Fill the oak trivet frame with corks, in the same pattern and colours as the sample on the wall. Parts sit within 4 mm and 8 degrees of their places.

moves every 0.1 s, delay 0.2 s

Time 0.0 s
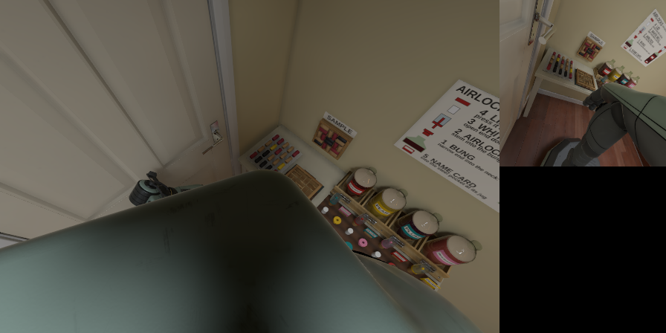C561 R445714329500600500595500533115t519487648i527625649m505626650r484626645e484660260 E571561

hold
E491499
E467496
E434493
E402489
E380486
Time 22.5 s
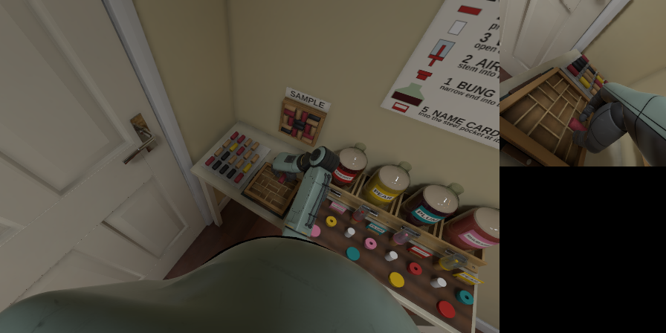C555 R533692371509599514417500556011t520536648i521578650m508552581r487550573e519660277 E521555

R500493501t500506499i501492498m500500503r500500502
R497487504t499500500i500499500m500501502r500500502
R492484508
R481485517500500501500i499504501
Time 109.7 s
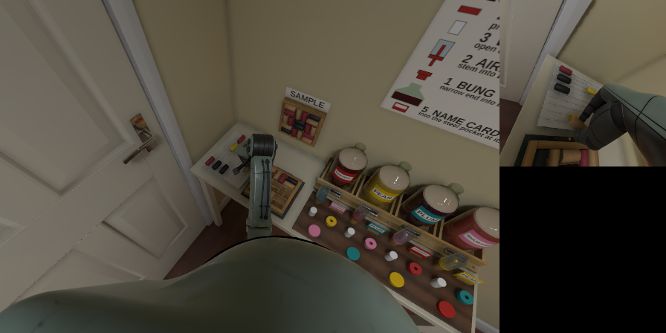C555 R500684376518598498455510589006t519539649i521575650m508552578r487549570e504662278 E521555

R526501469497530499500
R526501469497530499500
R526501469497529499500
R526500470497529499500
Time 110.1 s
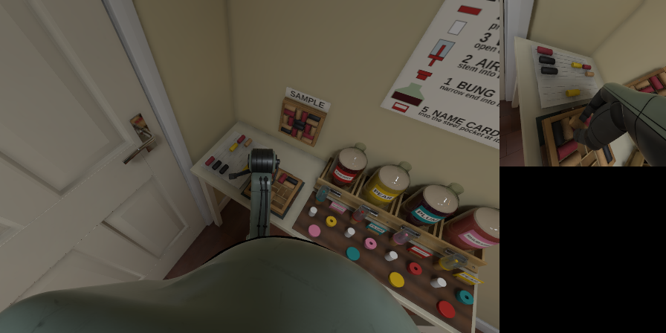C555 R511684361514598487499513599007t519539649i521575650m508554576r487551568e504665266 E521555

R525501471497528498500
R521503474497524498500
R517506480498520499500
R512510487498513499500
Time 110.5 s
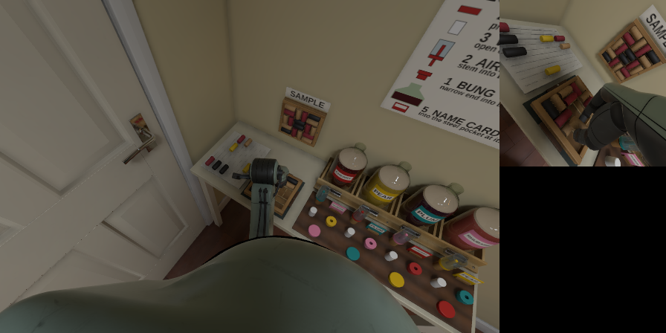C555 R521684348508598479540516590007t519539649i521575650m508554576r487551568e504666258 E521555

R506512493498507499500
R502512497
R501511499
R500507500
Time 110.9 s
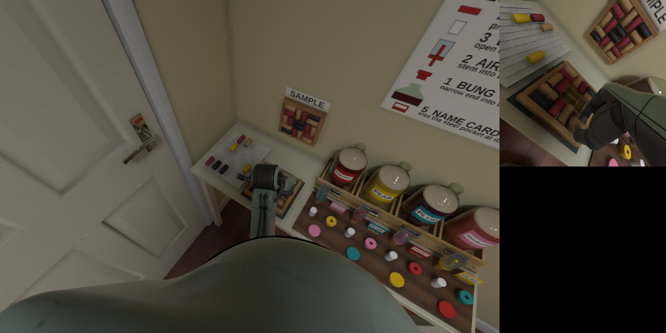C555 R525688343504597476555518582007t519539649i521575650m508554576r487551568e503667254 E521555

R500503500
R500501500
hold
hold
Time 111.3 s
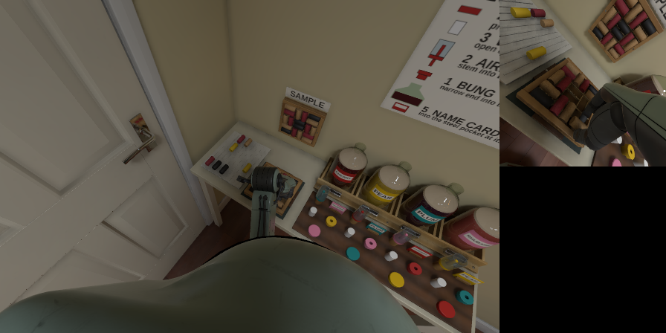C555 R525691343505597476555518582007t519539649i521575650m508554576r487551568e503667252 E521555

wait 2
R500502499t501504499i501496499
R500503499t501500500i500499500
R500503499t500499500i500501500
hold
Rt500499500i500501500
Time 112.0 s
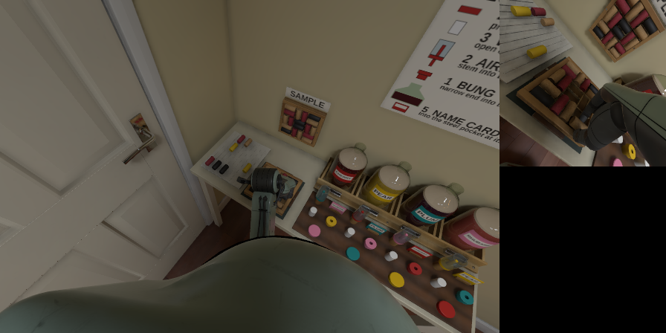C555 R525692342505597476555518582008t520538649i521576651m508554576r487551568e503667252 E521555

Rt500499500i500501500
Rt500496500i499504500
Rm500500501r500500501
Ri500502500m500498504r500498505
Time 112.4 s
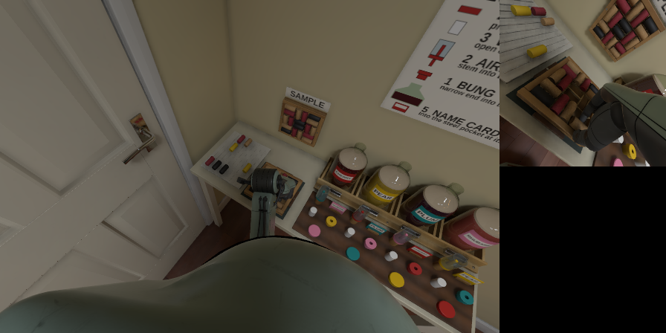C555 R525692342505597476555518582010t520537649i521577651m508554576r487551568e503667251 E521555

Ri500499500m500499504r500499506
Rt500502500i500497500m500499512r500497510
R500497500t500506499i500495499r500499507
R500493500t500502500i500498500m500500503r500499505
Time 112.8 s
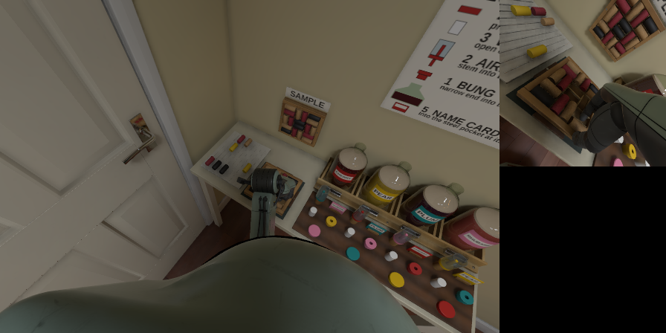C555 R525692342505597476555518582014t519533649i520580651m508553580r487550573e503667251 E521555

R496488503501498500500i500499500m499500503
R490485507501494500500
R477485516501486500500m500500503
R465488525501479501500m500500501
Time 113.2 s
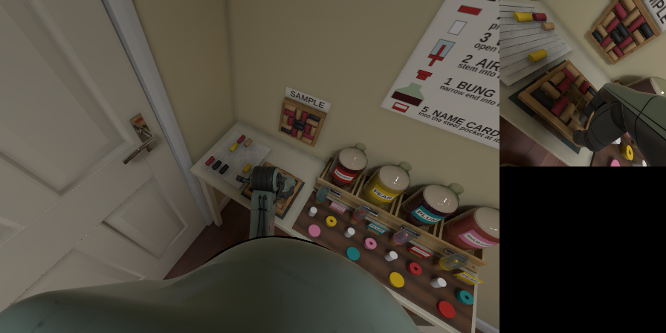C555 R524688343505597477553517583010t519536649i521577650m508552588r487549580e503667253 E521555

R459493530501475501500
R457498531501473501500
R456500530502473501500
R457499530503473501500
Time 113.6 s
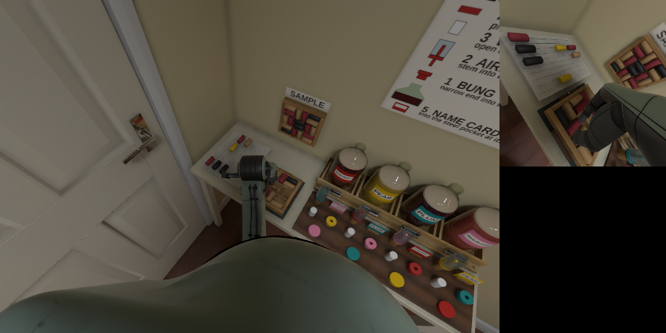C555 R509684354512597481524516596010t519536649i521577650m508552590r487549580e502666260 E521555

R457500530502473502500
R457500531502474502500
R457500531503474502500
R456500530503473502500
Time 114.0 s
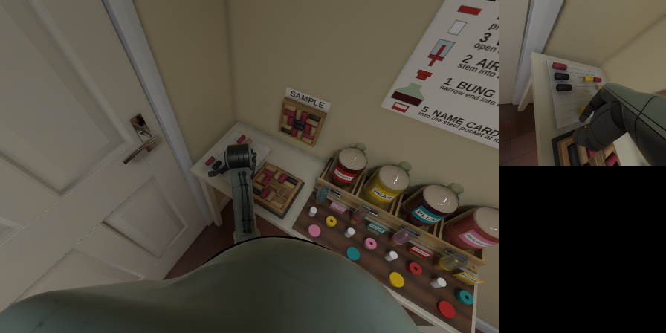C555 R490684368518598489483514598010t519536649i521577650m508552590r487549580e500664269 E521555

R457500530502473501500
R458501531502473501500
R459504530503474502500
R462507527503476502500
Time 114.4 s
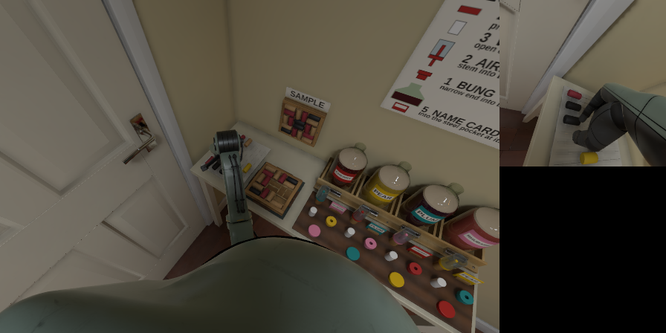C555 R472684382520598499446512583010t519536649i521577650m508552590r487549580e496660282 E521555

R469509522502480502500
R477510517501485502500
R486508510501491501500
R494504504501496501500
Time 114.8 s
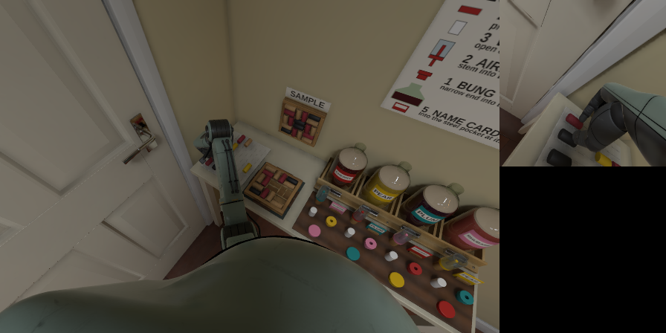C555 R456687393517598507421509561010t519536649i521577650m508552590r487549580e492654294 E521555

R498501502
hold
hold
hold
